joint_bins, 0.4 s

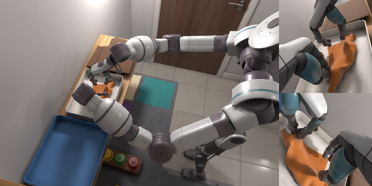R joints 73 12 -54 84 35 -87 39, 798 97 396, 1 0 -100, 97 24 1, 40, tips 21 28 153, 30 88 155, 6 88 155. L joints 65 27 -24 73 67 -92 -38, 813 226 401, 1 -1 -100, -49 87 -2, 0, tips 21 -47 153, 30 -63 154, 6 -60 154. Torso joints 569. Base. Camera 420 898 1522, 10 -57 -82, -97 -23 4

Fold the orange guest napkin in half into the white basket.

129 127 128 123 128 131 126 86 128 128 128 128 128 128 128 128 128 128 128 128 128 128 128 128 0 128 128 128 128 128 128 128 128 128 128 128 128 128
